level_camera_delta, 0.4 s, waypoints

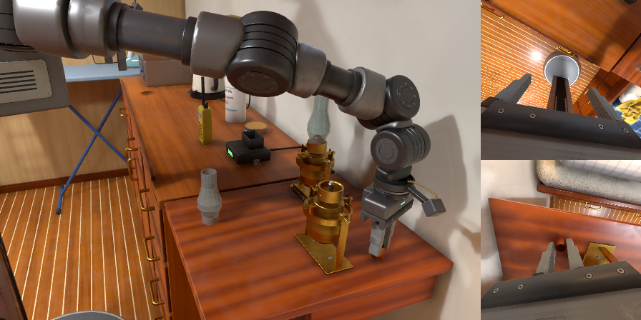R 275 456 585, 0 100 0, -73 0 -68, 23. L -338 196 1033, 0 100 0, 56 0 -83, 110. Camera 490, 0 43 90, 100 -1 0

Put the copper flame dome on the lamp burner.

R491417502500501500497 L499500500
